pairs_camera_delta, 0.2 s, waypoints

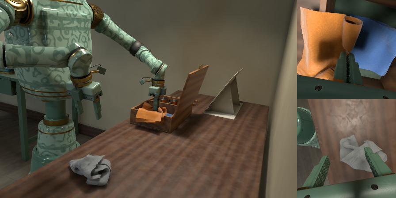R -208 49 900, 6 85 52, 89 19 -41, 69. L 40 47 1353, -6 96 26, 44 -21 87, 3. Base. Camera 516, 7 -96 -28

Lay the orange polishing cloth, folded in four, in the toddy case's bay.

R: position x=+0 y=+0 z=+0 | L: position x=+4 y=+7 z=+13 rotation rx=+0.0 ry=-0.1 rz=-0.1 grip=-3 | base forward=+0 left=+0 turn_left=+0.0
